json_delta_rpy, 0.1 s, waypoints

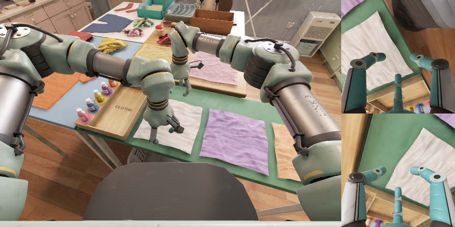R 609 -37 88, 3 -1 -100, -95 30 -3, 61, tips 0 -38 147, 33 19 146, -33 19 146. L 379 39 92, -3 1 -100, -95 30 3, 62, tips 0 39 146, 34 -20 147, -34 -20 147. Base. Head 0 52. Camera 103 0 553, 62 0 -79, 0 -100 0

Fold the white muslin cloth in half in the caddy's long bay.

{"right": {"position": {"x": 0.7, "y": -1.0, "z": -47.6}, "rotation": {"roll": 0.4, "pitch": 1.5, "yaw": -0.1}, "thumb": {"thumb_x": 0.0, "thumb_y": -0.1, "thumb_z": 0.0}, "index": {"index_x": 0.4, "index_y": 0.6, "index_z": 0.7}, "middle": {"middle_x": -0.7, "middle_y": 0.3, "middle_z": -0.1}}, "left": {"position": {"x": -1.6, "y": 0.1, "z": -49.9}, "rotation": {"roll": -0.5, "pitch": -1.9, "yaw": 0.5}, "thumb": {"thumb_x": 0.0, "thumb_y": 0.5, "thumb_z": 0.0}, "index": {"index_x": 0.3, "index_y": -0.3, "index_z": -0.1}, "middle": {"middle_x": -0.2, "middle_y": 0.0, "middle_z": -0.1}}, "base": {"forward": -0.2, "left": -0.8, "turn_left": 0.0}, "head": {"pan": -0.2, "tilt": 0.0}}
